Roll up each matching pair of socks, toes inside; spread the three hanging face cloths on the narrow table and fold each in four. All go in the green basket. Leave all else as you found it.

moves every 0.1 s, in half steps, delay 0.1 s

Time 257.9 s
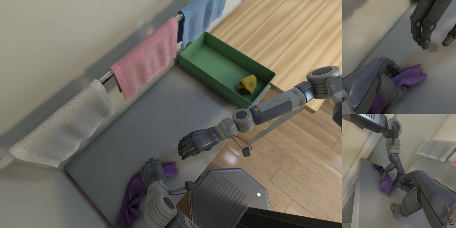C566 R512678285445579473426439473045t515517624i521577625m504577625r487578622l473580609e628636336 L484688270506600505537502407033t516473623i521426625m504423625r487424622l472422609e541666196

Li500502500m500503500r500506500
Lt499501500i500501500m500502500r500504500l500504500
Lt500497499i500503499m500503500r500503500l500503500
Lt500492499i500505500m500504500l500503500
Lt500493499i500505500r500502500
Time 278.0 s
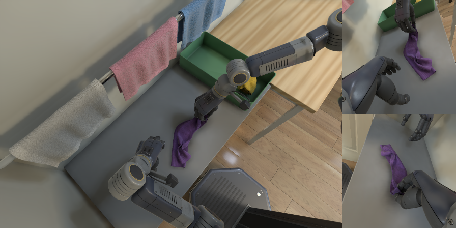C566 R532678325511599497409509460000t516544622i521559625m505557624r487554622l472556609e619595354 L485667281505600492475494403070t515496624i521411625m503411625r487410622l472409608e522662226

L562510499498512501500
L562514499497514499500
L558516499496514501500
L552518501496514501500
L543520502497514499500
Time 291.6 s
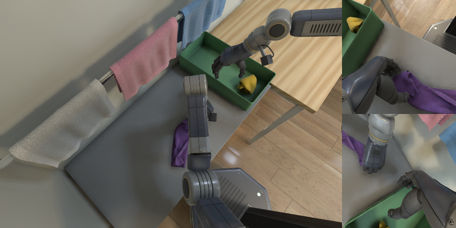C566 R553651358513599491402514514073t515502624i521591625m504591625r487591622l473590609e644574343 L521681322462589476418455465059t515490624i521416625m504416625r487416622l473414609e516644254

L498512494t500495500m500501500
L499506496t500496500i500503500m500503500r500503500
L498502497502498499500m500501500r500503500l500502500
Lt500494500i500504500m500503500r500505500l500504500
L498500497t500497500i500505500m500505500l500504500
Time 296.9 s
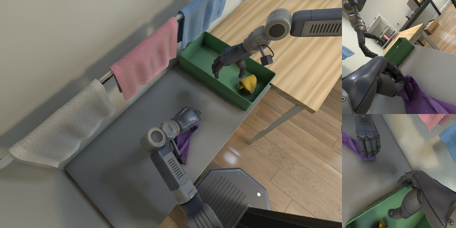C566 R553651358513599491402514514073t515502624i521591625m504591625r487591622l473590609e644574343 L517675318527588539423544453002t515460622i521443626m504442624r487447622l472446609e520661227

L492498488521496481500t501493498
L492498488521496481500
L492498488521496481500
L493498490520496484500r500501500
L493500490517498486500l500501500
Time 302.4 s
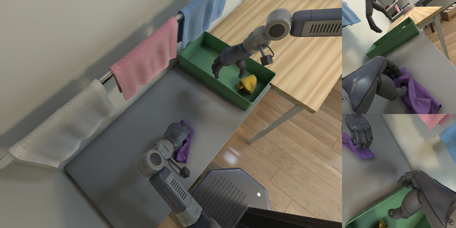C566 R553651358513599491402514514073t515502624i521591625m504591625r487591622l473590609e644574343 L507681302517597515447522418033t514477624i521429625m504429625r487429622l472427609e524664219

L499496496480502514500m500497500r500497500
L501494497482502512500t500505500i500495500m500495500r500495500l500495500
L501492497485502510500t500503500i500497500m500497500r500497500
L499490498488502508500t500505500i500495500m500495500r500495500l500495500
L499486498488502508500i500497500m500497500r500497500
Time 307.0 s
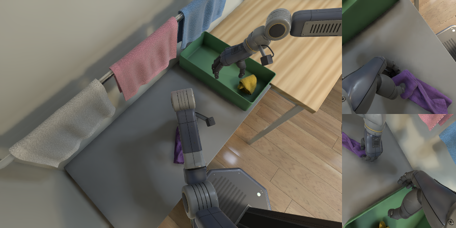C566 R553651358513599491402514514073t515502624i521591625m504591625r487591622l473590609e644574343 L510684312474586457445450433019t516467622i521434624m504430624r487432622l472430609e516650247

L499500496500498500500t500496500i500503500r500503500
Li500503500m500502500l500502500
L499500496501498502500t500496500i500503500m500503500r500503500l500502500
Lt500496499i500503500m500503500r500503500l500503500
L499500496500498500500t500496499i500504500m500503500r500503500l500503500
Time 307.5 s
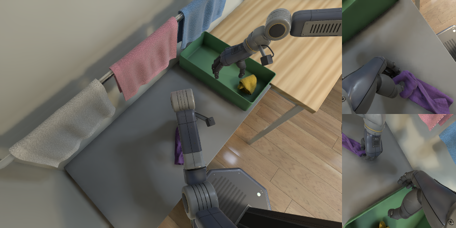C566 R553651358513599491402514514073t515502624i521591625m504591625r487591622l473590609e644574343 L510684311474586456447450432011t516462622i521438624m504435624r487437622l472435609e516650246

Lt500496499i500504499m500503500r500503500l500503500
L501500497500498500500l500503500
Lt500496499i500503499m500503499r500503500
Ll500502500
Lm500502500
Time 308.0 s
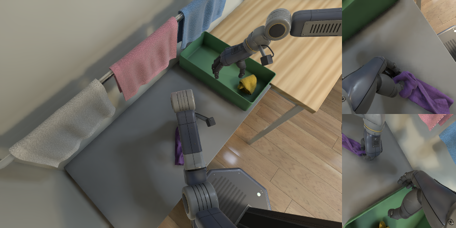C566 R553651358513599491402514514073t515502624i521591625m504591625r487591622l473590609e644574343 L510684311475586456448450431007t516461622i521440624m504439624r487442622l472440609e516650246

Lt500498500m500501500
Lt500499500i500502500
L501498497502500499500t500500501i500501500r500501500l500501500
L499496496505500497500t500501500
L498494497509498496500t500502500r500502500l500501500
L498492497513498494500t500502501m500500501
L499490496518498490500t500502501i500500501
L499488496524498489500t500502501i500499501
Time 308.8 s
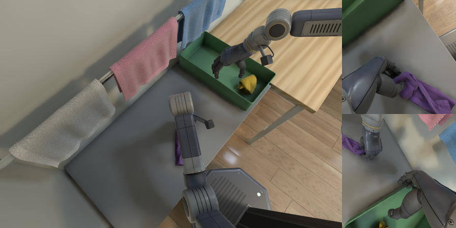C566 R553651358513599491402514514073t515502624i521591625m504591625r487591622l473590609e644574343 L510683311479590463447458427010t515464623i521440624m504439625r487443622l472441609e516653242

L499488496525498488500l500501500
L498488494525498488500i500501500m500501500r500501500
L498488494527498486500
L498490494527496486500l501501500
L497492492527496486500
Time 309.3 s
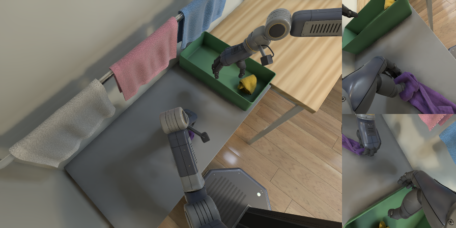C566 R553651358513599491402514514073t515502624i521591625m504591625r487591622l473590609e644574343 L510680311491599487445484418011t515466624i521440625m504439625r487444622l472442609e519659232

L497492492525498488500
L497490492525498488500
L499492491527498486500
L498494489528498488500
L498494489527498489500
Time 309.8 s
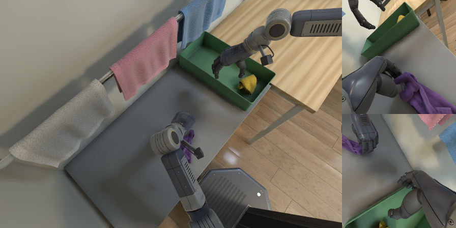C566 R553651358513599491402514514073t515502624i521591625m504591625r487591622l473590609e644574343 L510678311503599512447512416011t515466624i521440625m504439625r487444622l473443609e523663222

L498494489525498488500
L495496489527496486500
L497496488528496488500
L497496488527498489500
L498498489527498489500
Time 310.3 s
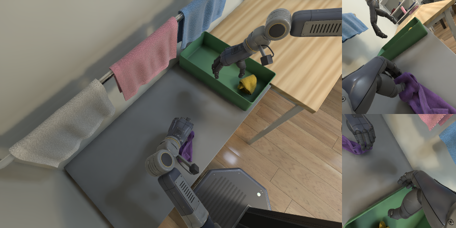C566 R553651358513599491402514514073t515502624i521591625m504591625r487591622l473590609e644574343 L510677309514591540452542423011t515466624i521440625m504439625r487444622l473443609e529666212

L498500489528496488500
L497500488528496488500
L495500486527498489500
L497500485527498489500
L497500488525496490500
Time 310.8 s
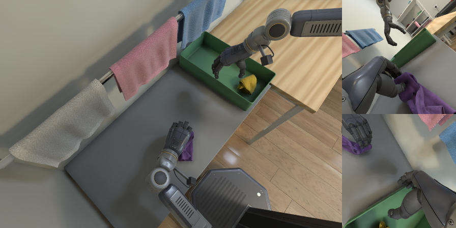C566 R553651358513599491402514514073t515502624i521591625m504591625r487591622l473590609e644574343 L509676308520577561459563434011t515466624i521440625m504439625r487444622l473443609e535666204

L497502488522496493500
L498500489515498494500
L498500494511500495500
hold
L501500497
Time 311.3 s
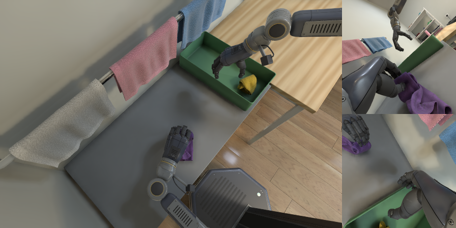C566 R553651358513599491402514514073t515502624i521591625m504591625r487591622l473590609e644574343 L508676306523565573465575444011t515466624i521440625m504439625r487444622l473443609e537666201

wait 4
L502500499
hold
hold
L501498497
hold
hold
hold
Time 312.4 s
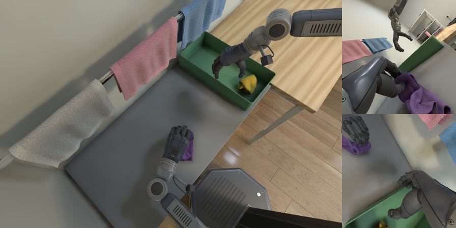C566 R553651358513599491402514514073t515502624i521591625m504591625r487591622l473590609e644574343 L509676306523565572465575444011t515466624i521440625m504439625r487444622l473443609e537666201

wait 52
L501500494
L499500491503498501500
L499500488504498499500
L498502487
L498506482503498498500
L496506481
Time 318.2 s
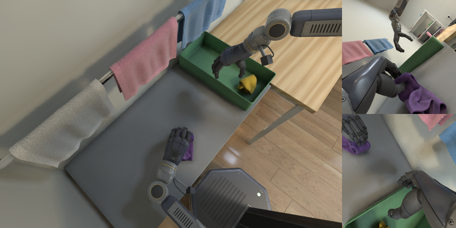C566 R553651358513599491402514514073t515502624i521591625m504591625r487591622l473590609e644574343 L508676304523563574465576446011t515466624i521440625m504439625r487444622l473443609e539666199

L498506482500498500500
L498506482498498501500
L499508484497498502500
L498508487496498501500
L499508488492498503500
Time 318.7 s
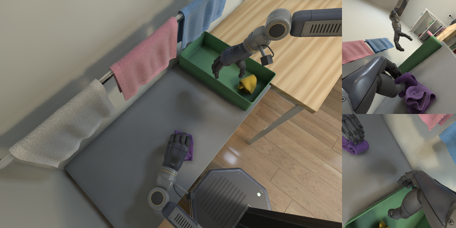C566 R553651358513599491402514514073t515502624i521591625m504591625r487591622l473590609e644574343 L508679300521564574466576444011t515466624i521440625m504439625r487444622l473443609e541666197

L499508491488500503500
L500506493488500503500
L499504496492500503500
L501502497497500502500
hold
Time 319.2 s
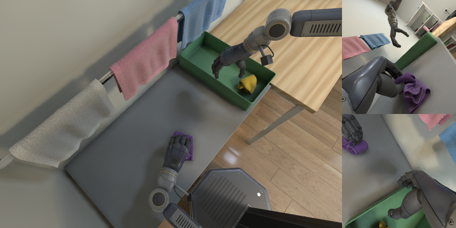C566 R553651358513599491402514514073t515502624i521591625m504591625r487591622l473590609e644574343 L507681298519571568465570437011t515466624i521440625m504439625r487444622l473443609e541666197

hold
hold
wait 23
L501498497494500499500
L499498496490498500500t500501500i500499500m500499500r500499500l499498500
L501496497486498497500t500503500i500497500m500498500r500495500l499494500
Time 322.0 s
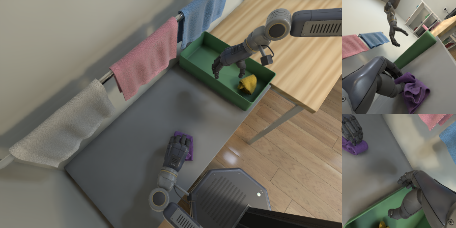C566 R553651358513599491402514514073t515502624i521591625m504591625r487591622l473590609e644574343 L507681298519573565465567434011t515466624i521440625m504439625r487444622l473442609e541666197

L501496497481498496500t500504500i500496500m500496500r500492500l500492500
L499496496476496497500t500505500i500496500m500496500r500491500l500492500
L499496496473496496500i500497500m500497500l500494500
L501494497472496495500t500503500i500497500m500497500r500495500l500496500
L498494497471496496500t500504500i500496500m500497500r500496500l500496500
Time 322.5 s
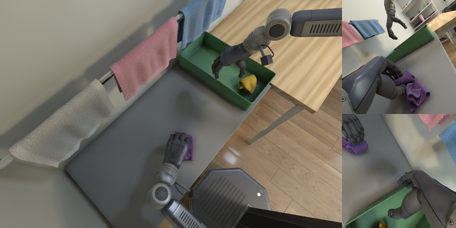C566 R553651358513599491402514514073t515502624i521591625m504591625r487591622l473590609e644574343 L507680297520587545471549418023t515472624i521434625m504434625r487433622l472432609e539666200

L497496495474498501500t500504500i500496500m500496500r500496500l500496500
L498496494477498506500t500504500i500497500r500497500l500496500
L498494494478500507500t500504500i500496500m500496500r500496500l500496500
L498494494480502509500t500504500i500496500m500496500r500496500l500496500
L498496494480502509500t500505500i500496500m500496500r500496500l500496500
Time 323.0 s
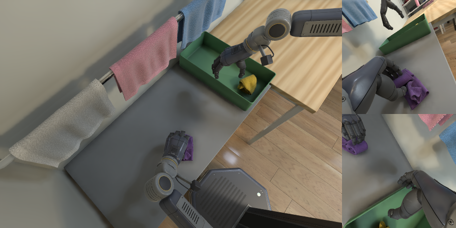C566 R553651358513599491402514514073t515502624i521591625m504591625r487591622l473590609e644574343 L507680295516595526470530410034t515477624i521428625m504428625r487428622l472426609e534666205

L498496494478500507500i500497500m500497500r500497500l500497500
L499494496478500507500t500505500i500496500m500496500r500496500l500496500
L501492497480502506500
L501492497480502506500t500505500i500495500m500495500r500495499l501495500
L502492499483502507500
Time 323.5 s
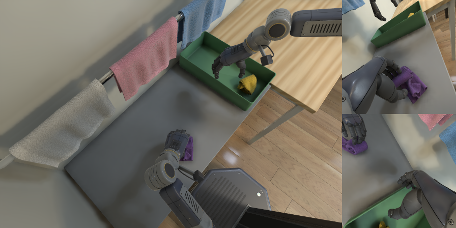C566 R553651358513599491402514514073t515502624i521591625m504591625r487591622l473590609e644574343 L506679293509599506467509406046t515484624i521423626m504423625r487422622l472420609e529666212

L501486502485502506500t500505500i500495500m500495500r500495500l500495500
L501482502485502506500l500497500
L501480502485502506500t500505500i500495500m500495500r500495500l500497500
L501480502485502506500i500497500m500497500l500497500
L500482507483502507500t500504500i500496500m500496500r500496500l500496500
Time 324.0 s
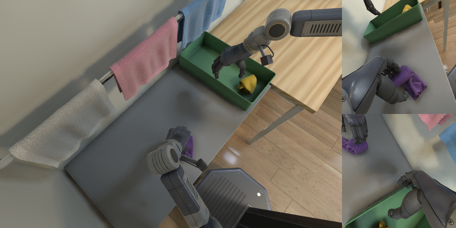C566 R553651358513599491402514514073t515502624i521591625m504591625r487591622l473590609e644574343 L506674294503599489466491407059t515490624i521416626m504416625r487415621l472413609e524664221

L502484513481502508500t500503500e485484549
L504486519483502507500t500503500i500497500m500497500r500498500
L505488521485502506500r501498500l500498500
L502490518489502505500
L503492512492500503500r500499500
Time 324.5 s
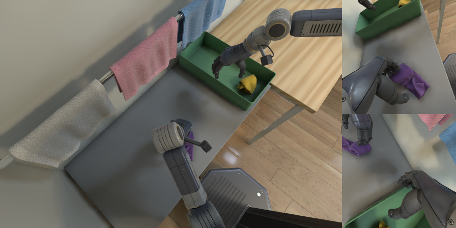C566 R553651358513599491402514514073t515502624i521591625m504591625r487591622l473590609e644574343 L506671299498597474465475410066t515494624i521413626m504413625r488412622l472411609e520659232

L503496505497500502500
L500498500
hold
hold
hold
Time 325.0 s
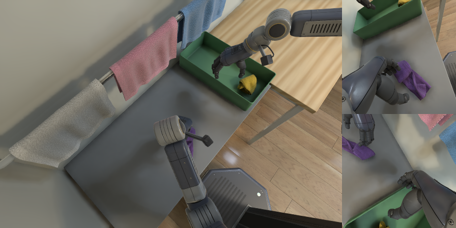C566 R553651358513599491402514514073t515502624i521591625m504591625r487591622l473590609e644574343 L507670300497596474465474410066t515494624i521413626m504413625r487412622l472411609e519658234

hold
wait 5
L503500505498500501500t500501500i500499500m500499500
L507500514496502501500r500499500l500498499
L510502525494502502500
L510504532492502503500t500502500i500498500m500498500r500498500l500497499
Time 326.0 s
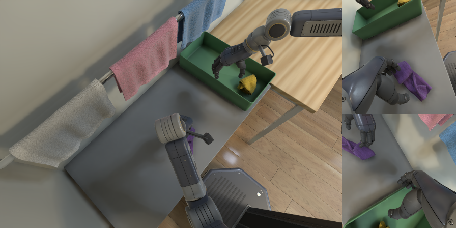C566 R553651358513599491402514514073t515502624i521591625m504591625r487591622l473590609e644574343 L507670302496596471465472411067t515494624i521412626m504412625r487411622l473412609e518657237

L511508534489504505500
L511510534490504507500l499496499
L510514532487504506500
L509520528486504507500t500502500i500499500m500499500r500499500l500498499
L507524524486504507500
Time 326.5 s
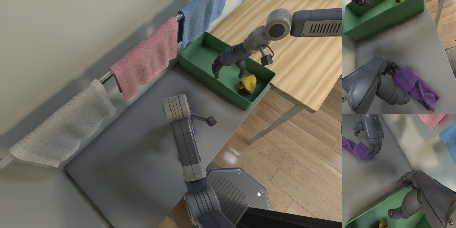C566 R553651358513599491402514514073t515502624i521591625m504591625r487591622l473590609e644574343 L510674312490591460463460416070t515496624i521410626m504410625r487410622l472408608e517651246

L505528518487504506500
L502528506492504506500
L501526497495502503500t500498500r500501500l500502501
L500518493t501493501i499502500m500501500l500502501
L500510493500498500500t500496500m500503500r500503500l500504501
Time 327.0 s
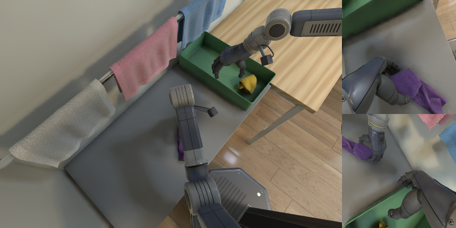C566 R553651358513599491402514514073t515502624i521591625m504591625r487591622l473590609e644574343 L511681314485586452463450422072t515497624i521410626m504409625r487409622l472408608e517649249

L498504494t500497500i500501500m500501500r500503500l500503501
L499502496500498500500t500494500i500503500m500502500r500505500l500504500
L499502496t500498500i500504500m500505500
L499502496500498500500t500496500r500505500l500504500
L499500496i500504500m500505500
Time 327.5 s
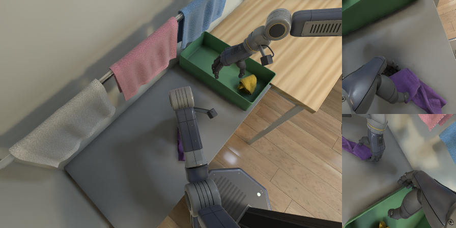C566 R553651358513599491402514514073t515502624i521591625m504591625r487591622l473590609e644574343 L510683314486586451464450421060t515490624i521414626m504414625r487415622l473414609e518650248

L501500494t500496500i500504500m500505500r500505500l500504500
L501500494500498500500i500504500
L499500496t500496500i500505500m500505500r500504500l500504500
L499500496500498500500i500505500r500503500l500503500
L499500496t500496500i500502500m500501500r500505500l500505500
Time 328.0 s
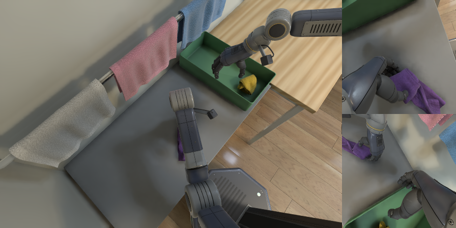C566 R553651358513599491402514514073t515502624i521591625m504591625r487591622l473590609e644574343 L510683313487586451466449421048t515485624i521421626m504422625r487422622l472420609e518650247

L499502496502498499500t500491499i500504499m500503499r500505500l500505500
L501502494t501487498i500507499m500504499r500505500l500504500
L501500494500498500500t501488498i500507499m500505499r500504500l500503500
L501500494t501491499i500506500m500505500r500504500l500504500
L499502496501498502500t500494499i500505500m500505500r500504500l500505500
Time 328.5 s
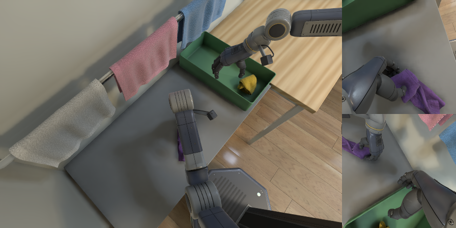C566 R553651358513599491402514514073t515502624i521591625m504591625r487591622l473590609e644574343 L510684312488586451467450420027t516471623i521429625m504427624r487428622l472426609e518651246

L499502496t500495499i500505500m500505500r500504500l500505500
L499500496500498500500t500495499i500505499m500505500r500505500l500505500
Lt500496499i500504499r500504500l500504500
L499500496500498500500t500496500i500504500m500504500r500504500l500504500
L501500494500498500500i500503500r500503500
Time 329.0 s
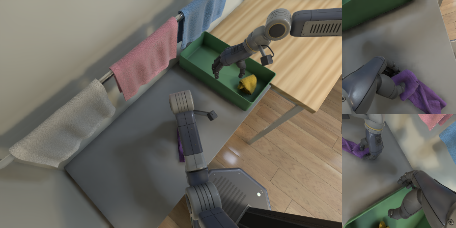C566 R553651358513599491402514514073t515502624i521591625m504591625r487591622l473590609e644574343 L510684312488586451469450419015t516465622i521435624m504433625r487434622l472433609e518651246

L502500496500498500500t500496500i500503500m500503500r500503500l500503500
L501498497500498500500t500496499i500503499m500503499r500503500l500503500
L501498497500498500500t500495499i500504500m500503500r500503500l500503500
Lm500503500r500503500
Li500503499l500502500
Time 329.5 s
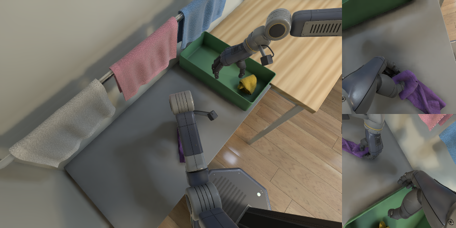C566 R553651358513599491402514514073t515502624i521591625m504591625r487591622l473590609e644574343 L511684312489586451470450419008t516462622i521438625m504437624r487439622l472437609e518651246

Lt500495499i500504499m500503500r500503500l500503500
Lt500497499
Lt500498500i500502500
Lt499500500r500502500l501501500
Lt499501501i500501500
L501498497502500499500t499501501l500501500
L499496496506500498500t499502501l500501500
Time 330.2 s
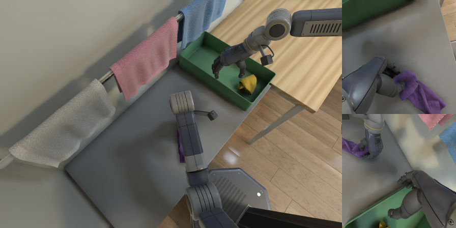C566 R553651358513599491402514514073t515502624i521591625m504591625r487591622l473590609e644574343 L511684312489586451470450419009t516463623i521439625m504440625r487443622l473441609e518652245

L498494494513498498500r500501500l500502500
L498490494519498496500
L498488494523498494500
L500488493524498493500
L500488493529498492500
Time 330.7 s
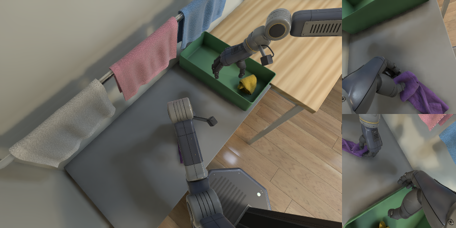C566 R553651358513599491402514514073t515502624i521591625m504591625r487591622l473590609e644574343 L510682311493593465470464412010t515465624i521440625m504440625r487444622l473443609e520656238

L500488493530496494500i500500501
L499488491529496492500t500501500
L499490491529498492500r500501500
L499490491530498494500t500499500
L498490489530498494500t500499500i500501499
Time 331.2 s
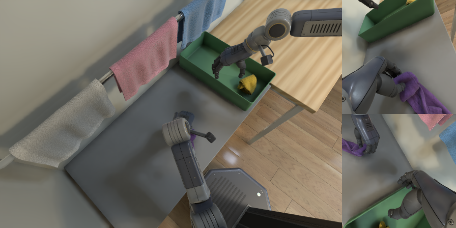C566 R553651358513599491402514514073t515502624i521591625m504591625r487591622l473590609e644574343 L511679311499600493471493405011t515466624i521439626m504440625r487445622l473443609e524662225

L498492489530498494500
L499492488528500495500l500501500
L499492488528500495500
L499494488530498494500
L498496487530498494500
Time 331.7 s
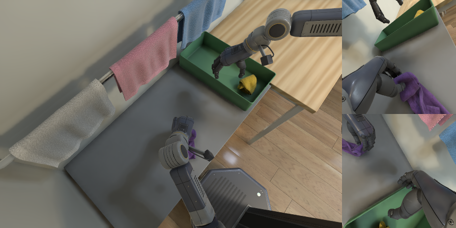C566 R553651358513599491402514514073t515502624i521591625m504591625r487591622l473590609e644574343 L510677310504598521472521406010t515466624i521440625m504440625r487445622l472444609e530666212

L498496487530498494500
L500496486530498494500
L500498486530498494500
L500498486530498494500
L500498486530498494500
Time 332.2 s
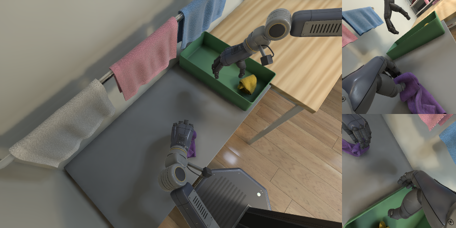C566 R553651358513599491402514514073t515502624i521591625m504591625r487591622l473590609e644574343 L510676307508587548476549416010t515466624i521440625m504440625r487445622l472444609e538666199

L499500484528498495500
L498502482528498495500
L499500481530498494500
L499500481528498495500
L499502481522498497500
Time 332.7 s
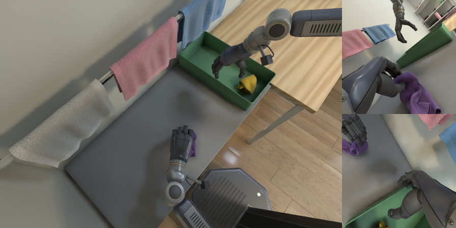C566 R553651358513599491402514514073t515502624i521591625m504591625r487591622l473590609e644574343 L510675304510570570480571432010t515466624i521440625m504440625r487445622l472444609e544665190

L498504479513500498500
L499504477
L499506474503500501500
L501508473500500500500
L497508475496500501500
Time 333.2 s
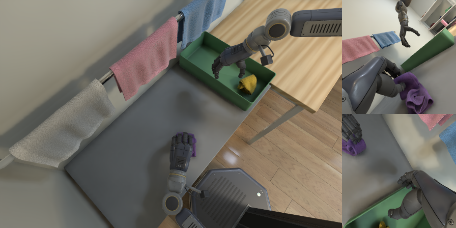C566 R553651358513599491402514514073t515502624i521591625m504591625r487591622l473590609e644574343 L510677298510564576481577439010t515466624i521440625m504440625r487445622l472444609e547663187

L498510479493500500500
L500510483493500500500
L500508486494500502500
L499508488
L500506493497500499500
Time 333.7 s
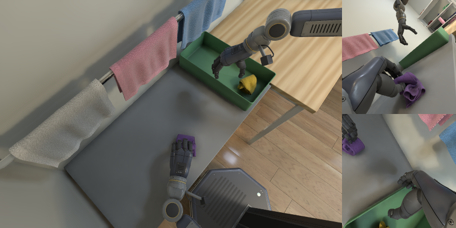C566 R553651358513599491402514514073t515502624i521591625m504591625r487591622l473590609e644574343 L509679294510568573481573434010t515466624i521440625m504441625r487445622l472444609e549663185

hold
hold
hold
L501498497497500499500
L499498496493500500500t500501500i500499500m500499500r500498500l500497500
